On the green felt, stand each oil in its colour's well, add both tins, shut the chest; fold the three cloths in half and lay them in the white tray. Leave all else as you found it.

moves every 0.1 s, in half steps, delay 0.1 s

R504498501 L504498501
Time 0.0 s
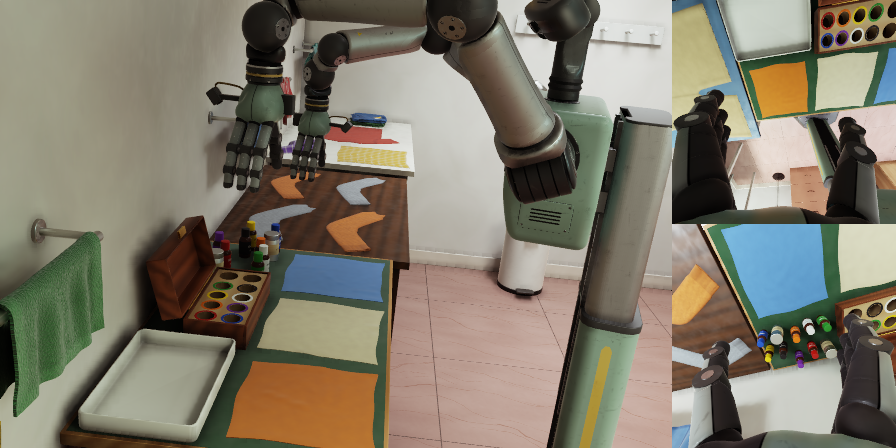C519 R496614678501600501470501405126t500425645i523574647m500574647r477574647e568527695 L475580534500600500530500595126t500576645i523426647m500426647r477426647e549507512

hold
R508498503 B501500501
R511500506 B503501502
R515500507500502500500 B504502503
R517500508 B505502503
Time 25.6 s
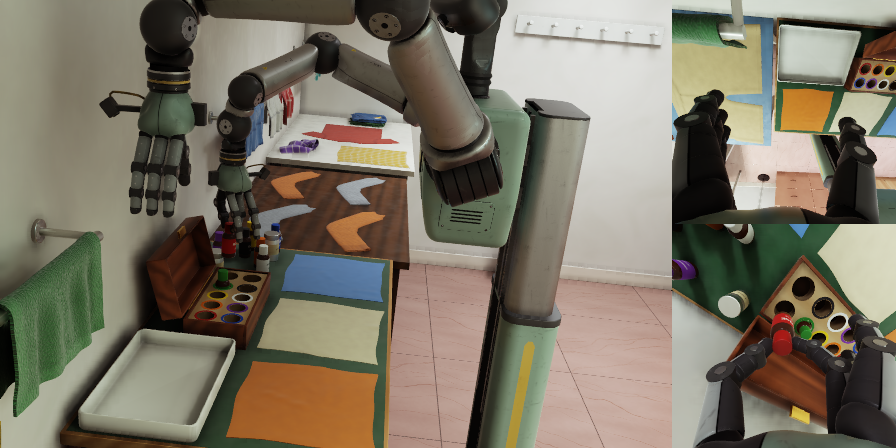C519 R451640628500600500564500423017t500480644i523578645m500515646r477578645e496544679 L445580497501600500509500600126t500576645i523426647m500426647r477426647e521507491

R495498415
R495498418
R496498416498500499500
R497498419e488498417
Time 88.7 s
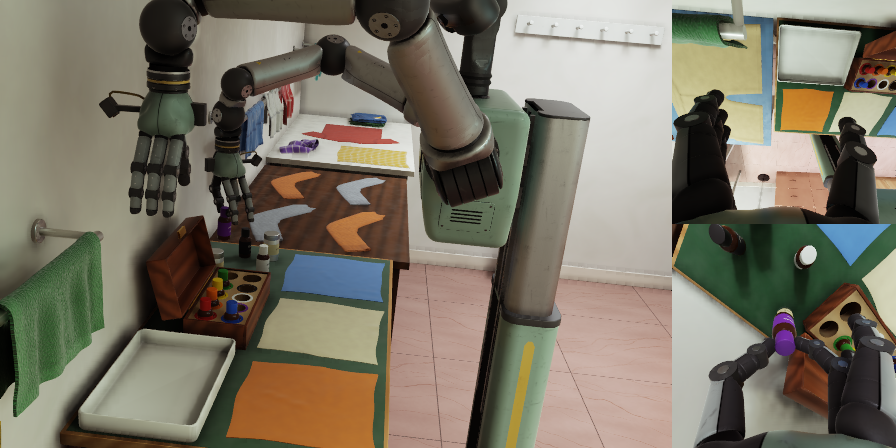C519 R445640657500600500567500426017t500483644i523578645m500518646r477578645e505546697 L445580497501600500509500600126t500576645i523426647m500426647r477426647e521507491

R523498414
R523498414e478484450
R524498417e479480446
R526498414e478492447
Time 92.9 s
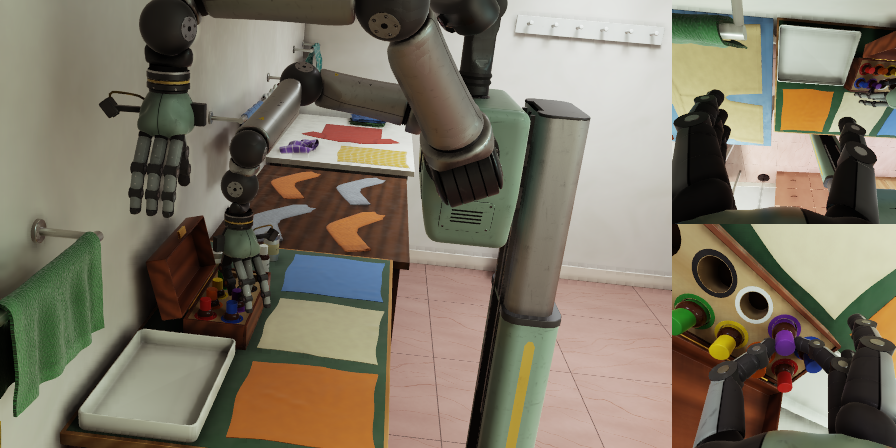C519 R461664591501600498566497425017t500483644i523578645m500518646r477578645e487559654 L445580497501600500509500600126t500576645i523426647m500426647r477426647e521507491

R503500502
hold
hold
R502498501
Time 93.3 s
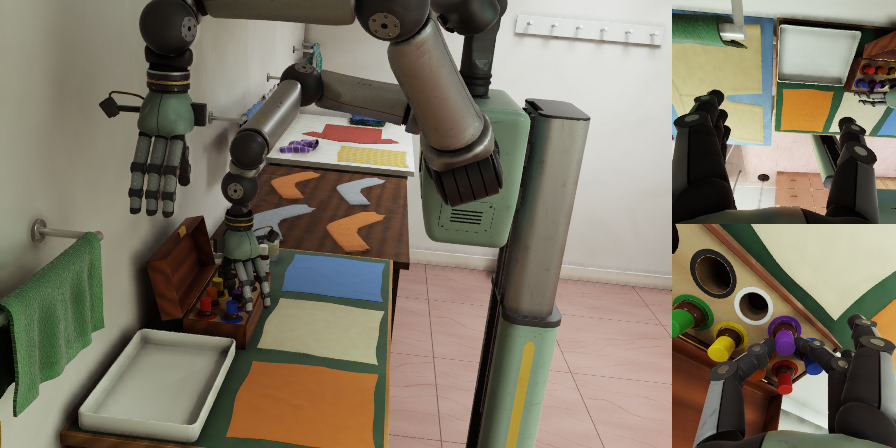C519 R461664591501600498567498425017t500483644i523578645m500518646r477578645e487559655 L445580497501600500509500600126t500576645i523426647m500426647r477426647e521507491

Rt500509497m500486495
Rt500503499m500495499
Rt500499500m500501500
hold
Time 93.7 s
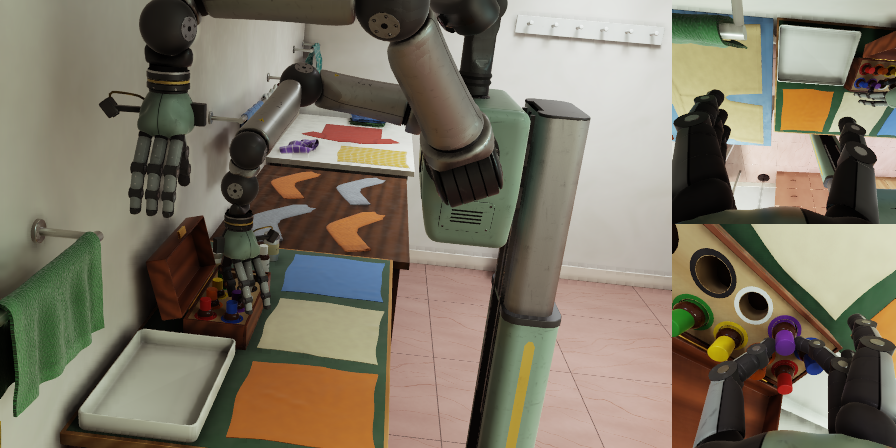C519 R461664591501600498567498425020t500482645i523578645m500519646r477578645e487559654 L445580497501600500509500600126t500576645i523426647m500426647r477426647e521507491

Rt500499500
Rt500499500m500500499
Rt500497500m500502500
Rt500491500i500508496m500507500r500508496
Ri500514492m500508500r500514492
Ri500514492m500505500r500514492
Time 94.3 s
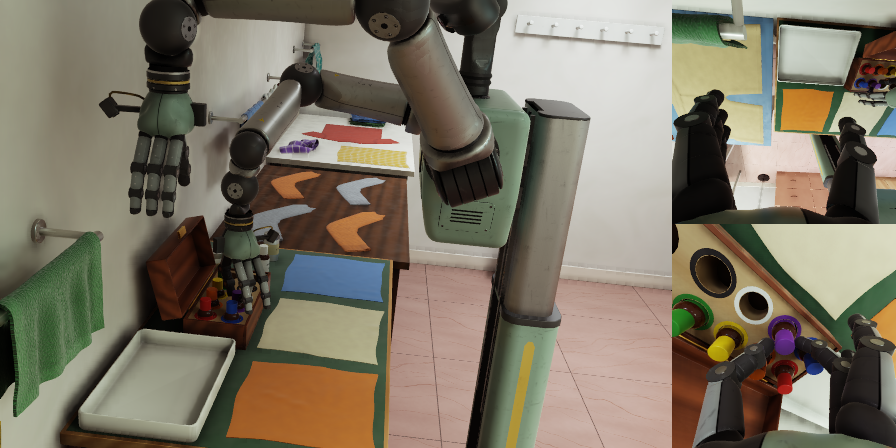C519 R461664591501600498567498425025t500478645i523579645m500522646r477579645e487559654 L445580497501600500509500600126t500576645i523426647m500426647r477426647e521507491

Ri500513491r500513491
Ri500511492r500511492
Ri500509493r500510493
Ri500506495
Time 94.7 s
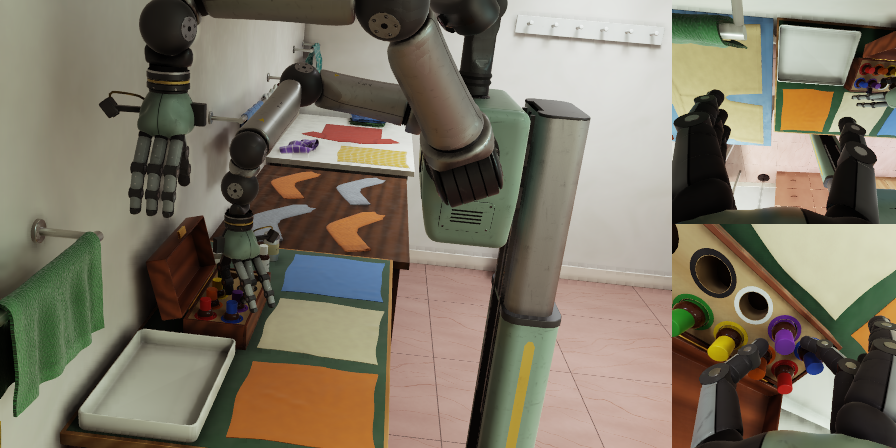C519 R461664591501600498567498425037t500472645i523597634m500527646r477597633e487559654 L445580497501600500509500600126t500576645i523426647m500426647r477426647e521507491

Ri500504497
Rr500501499
hold
hold
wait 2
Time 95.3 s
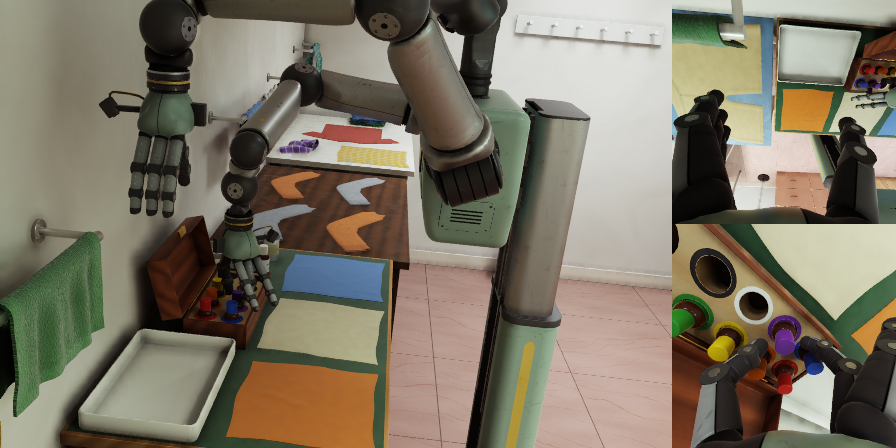C519 R461664591501600498567498425037t500472645i523602629m500527646r477601631e487559654 L445580497501600500509500600126t500576645i523426647m500426647r477426647e521507491

R503500502
hold
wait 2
R503492502
R503482502
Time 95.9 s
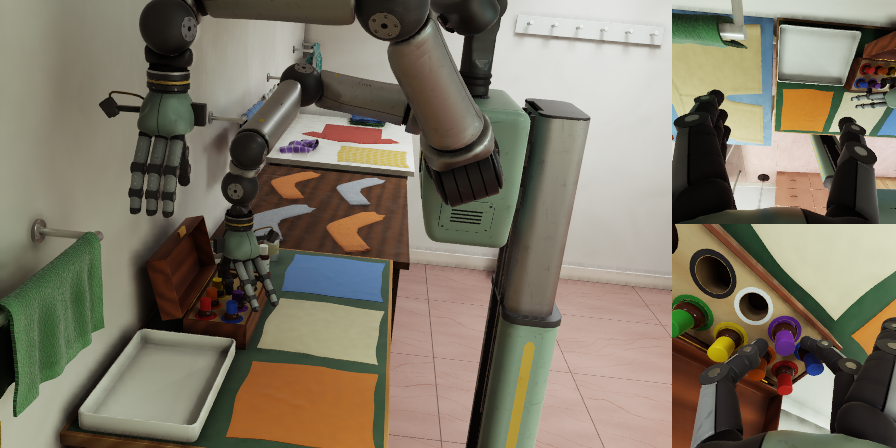C519 R461664591501600498567498425037t500472645i523602629m500527646r477601631e487559655 L445580497501600500509500600126t500576645i523426647m500426647r477426647e521507491

R502470501
R502464507
R504468524e505478516
R507478540e507478533
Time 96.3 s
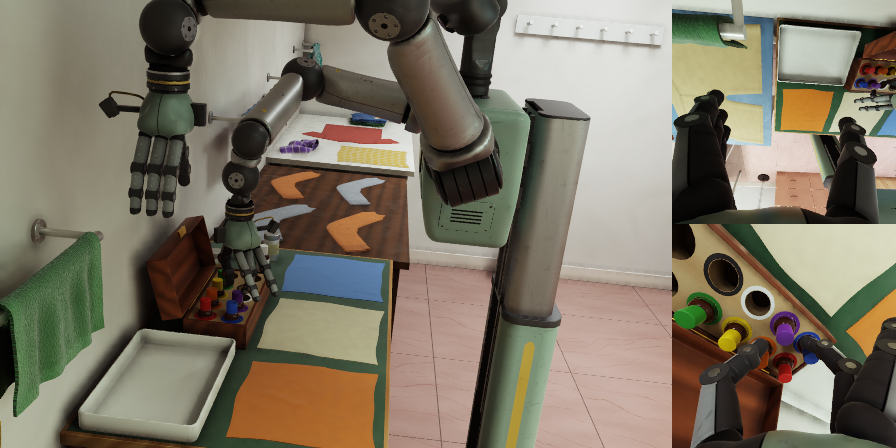C519 R461657593501600498567498425037t500472645i523602629m500527646r477601631e488555657 L445580496501600500509500600126t500576645i523426647m500426647r477426647e521507491

R508488562
R510496579
R511498587502502501500
R512500590
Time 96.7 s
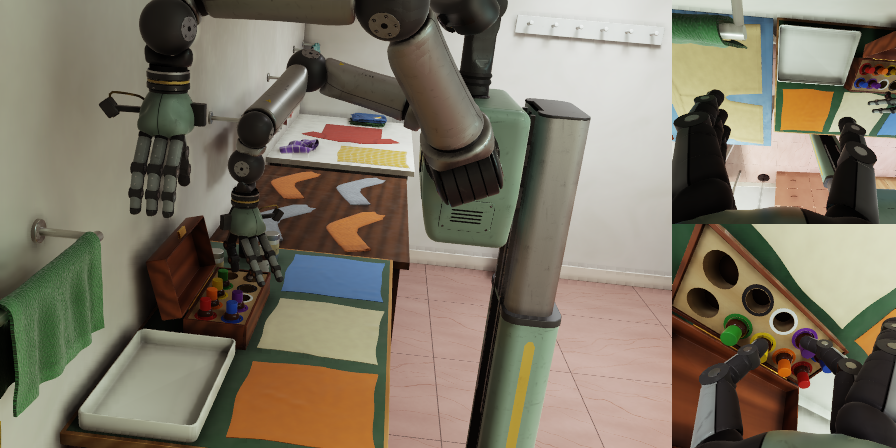C519 R463656606501600498566498425037t500472645i523602629m500527646r477601631e490553667 L445580497501600500509500600126t500576645i523426647m500426647r477426647e521507491

R512500590
R511498587e527490564
R512498590502500501500
R512498590
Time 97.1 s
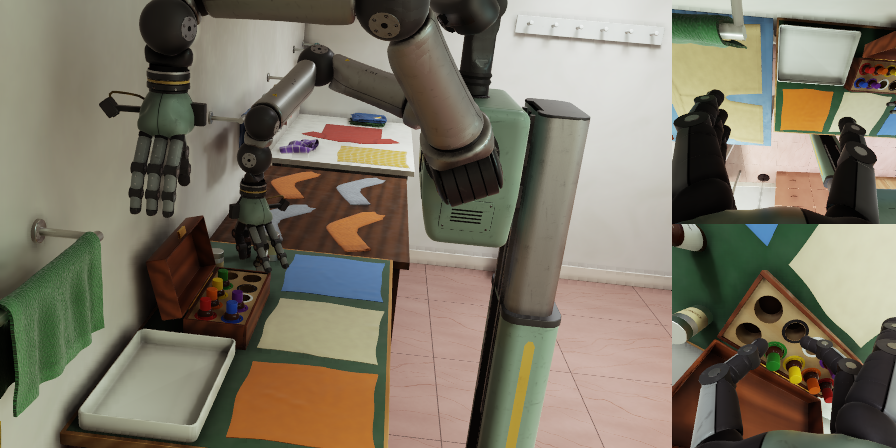C519 R465656626500600498566498425037t500472645i523602629m500527646r477601631e496551684 L445580497501600500509500600126t500576645i523426647m500426647r477426647e521507491

R512500590
R510498589503502500500
R512498590e538496552
R511500587e541496552
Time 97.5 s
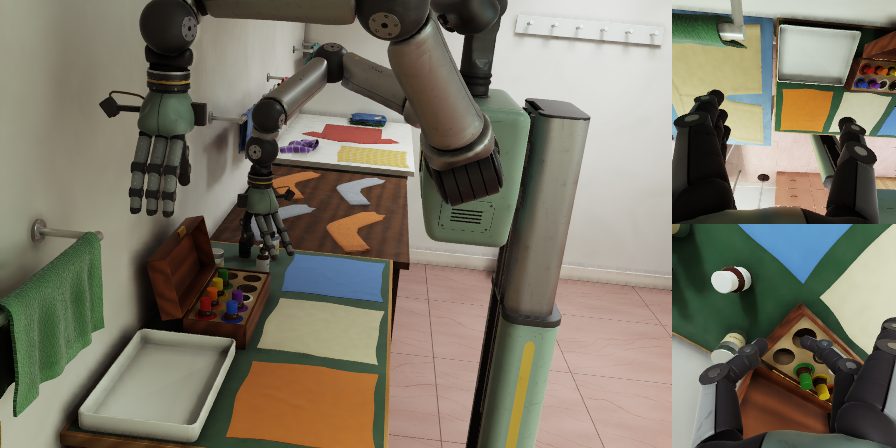C519 R467656648500600499565499424037t500472645i523602629m500527646r477601631e506550702 L445580497501600500509500600126t500576645i523426647m500426647r477426647e521507491

R512498583e542502550
R511500574502500501500e537502541
R508502559
R505504542
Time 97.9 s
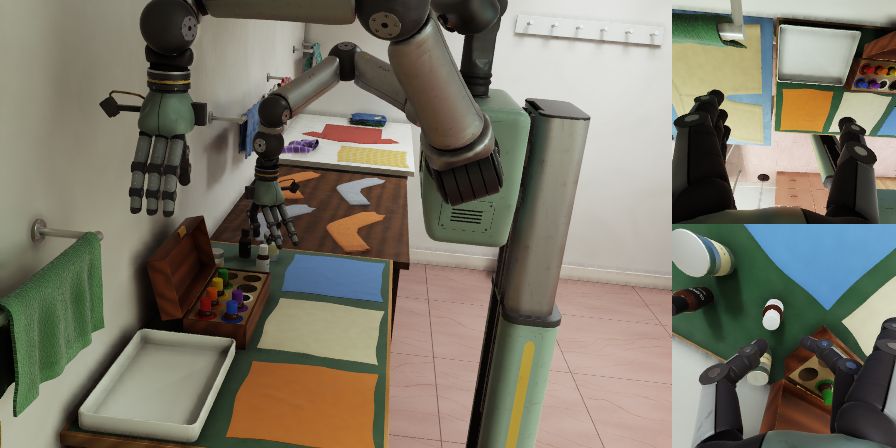C519 R469656662500600500565500424037t500472645i523602629m500527646r477601631e513550710 L445580497501600500509500600126t500576645i523426647m500426647r477426647e521507491

R503510522
R502512507
R501508498
hold
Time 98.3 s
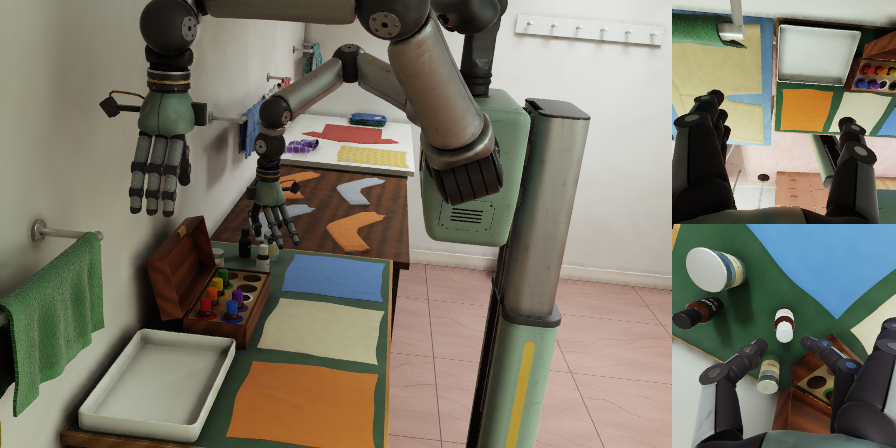C519 R469658667500600500565500424037t500472645i523602629m500527646r477601631e516552713 L445580497501600500509500600126t500576645i523426647m500426647r477426647e521506491

hold
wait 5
R501502498
R501506498
R503514500
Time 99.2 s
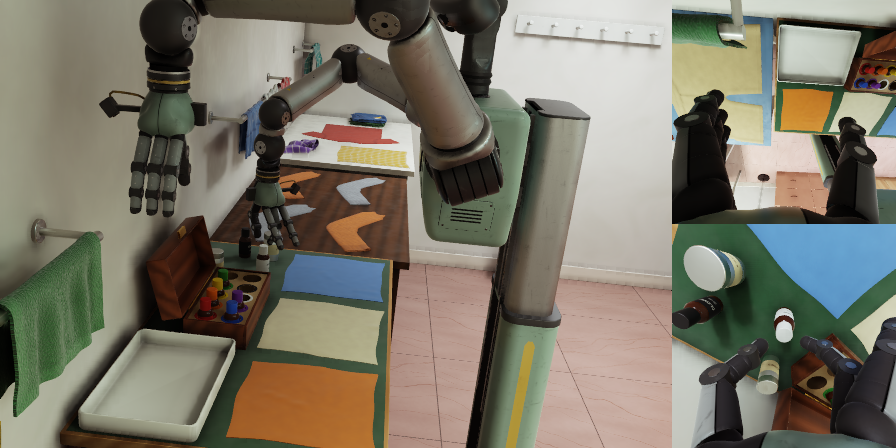C519 R469659666500600500565500424037t500472645i523602629m500527646r477601631e516552713 L445580497501600500509500600126t500576645i523426647m500426647r477426647e521506491

R503520500
R503524500
R503522500
R503516500
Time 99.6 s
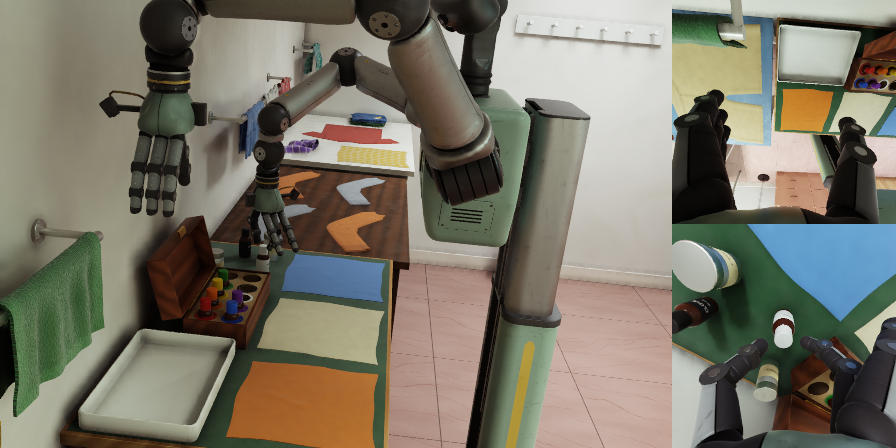C519 R469663666500600500565500424037t500472645i523602629m500527646r477601631e514554712 L445580497501600500509500600126t500576645i523426647m500426647r477426647e521506491

R503510500
hold
hold
hold
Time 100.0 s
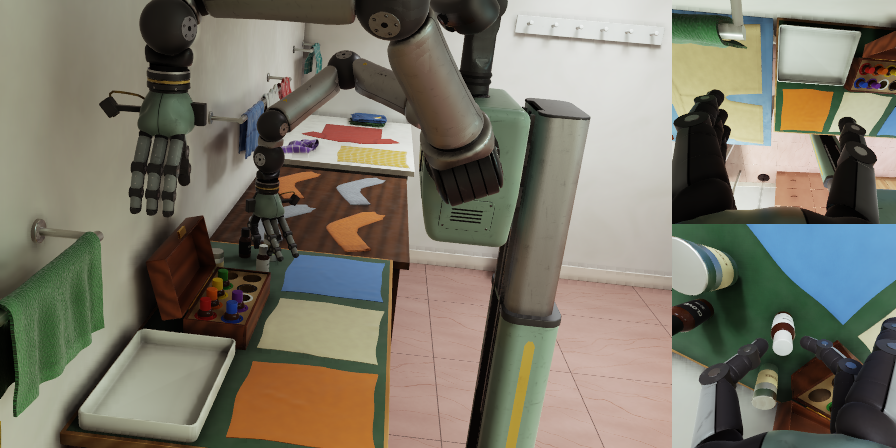C519 R469666666500600500565500424037t500472645i523602629m500527646r477601631e514556712 L445580497501600500509500600126t500576645i523426647m500426647r477426647e521506491

Rt500503500m500498500
Rt500504500m500496500
Rt500504500
Rt500504500m500496500
Rt500504500m500496500
Rt500504500
Rt500504500m500496500
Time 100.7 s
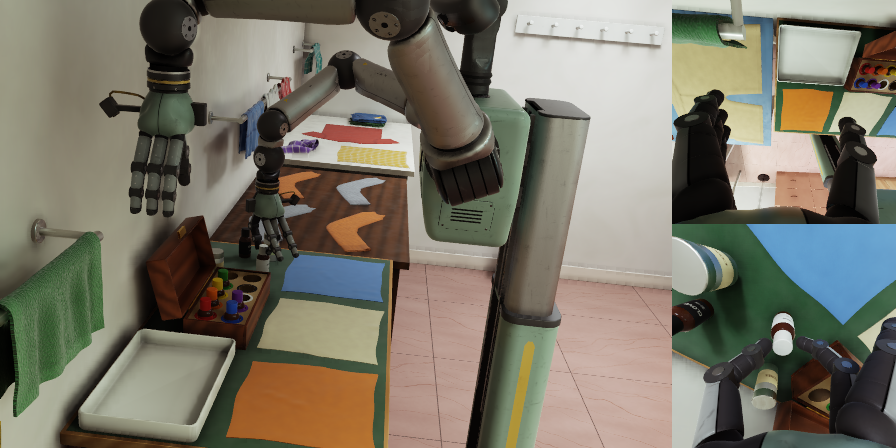C519 R469666666500600500565500424026t500478645i523602629m500521646r477601631e514556712 L445580497501600500509500600126t500576645i523426647m500426647r477426647e521506491

Rt500504500
Rt500504500m500496500
Rt500499500
Rt500502499m500496499r500501499
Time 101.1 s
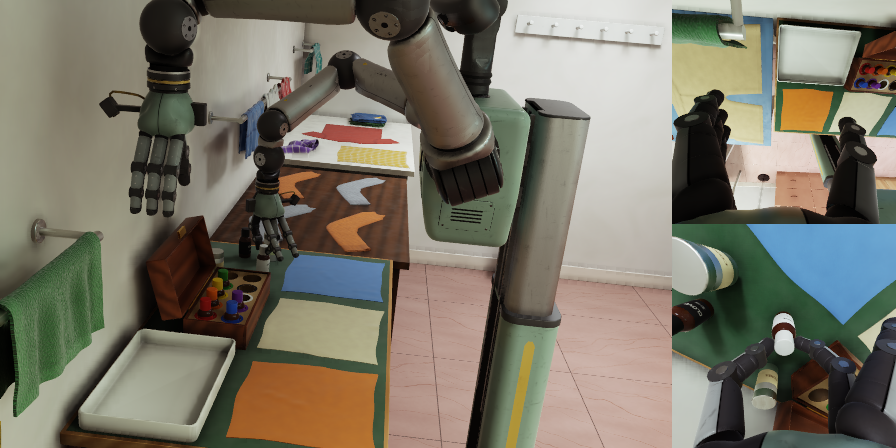C519 R469666666500600500565500424020t500481645i523602629m500518646r477601631e514556712 L445580497501600500509500600126t500576645i523426647m500426647r477426647e521506491

Rt500507497i500496503m500489496r500499501
Rt500513495i500494505m500483493r500495504
Ri500494505r500493506
Rt500512496i500494505m500483493r500493506
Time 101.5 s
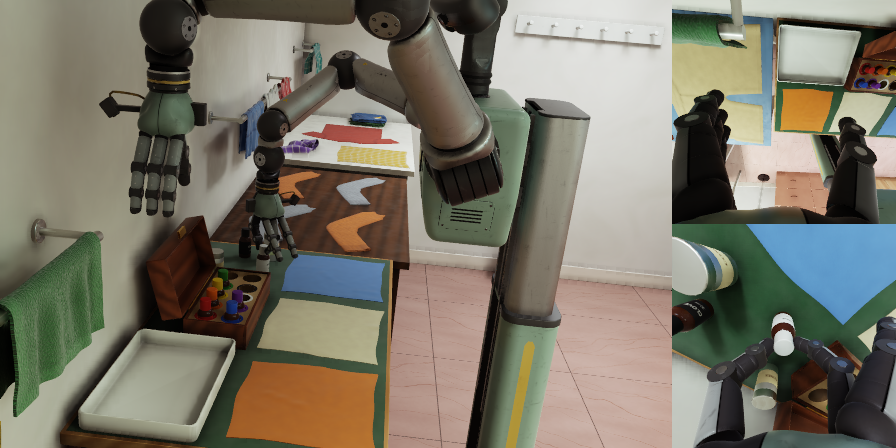C519 R469666666500600500565500424017t500482644i523598633m500517646r477598633e514556712 L445580497501600500509500600126t500576645i523426647m500426647r477426647e521506491

Ri500494505r500494505
Ri500493505r500495504
Ri500493504r500496503
hold
